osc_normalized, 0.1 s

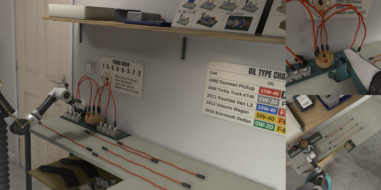R 586 -271 944, 34 48 -81, 85 -52 5, 15, tips 15 26 125, 15 68 126, 6 44 74, -10 40 66, -21 39 59. Base. Camera -541 -1994 1595, 68 69 -25, 72 -69 6

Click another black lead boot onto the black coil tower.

[-0.014, -0.058, -0.037, 0.005, 0.009, 0.114, 0.69, 0.000, 0.000, 0.000, 0.000, 0.000, 0.000, 0.000, 0.000, 0.000, 0.000, 0.000, 0.000, 0.000, 0.000, 0.000, 0.000, 0.000, 0.000]
